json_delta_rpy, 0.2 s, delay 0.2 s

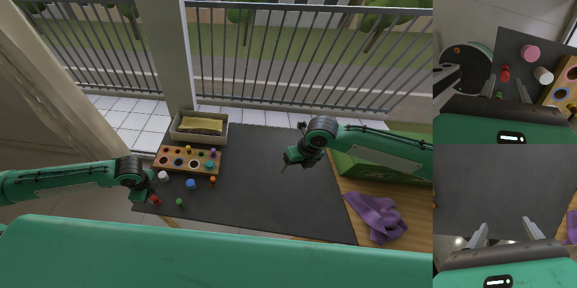R 456 -261 180, 0 0 -100, 23 -97 0, 80. L 331 284 93, 0 0 -100, 100 0 0, 42. Base. Head 5 52. Camera 129 7 722, 61 5 -79, 9 -100 0

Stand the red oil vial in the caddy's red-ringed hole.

{"left": {"position": {"x": -0.1, "y": -1.0, "z": -5.7}}}
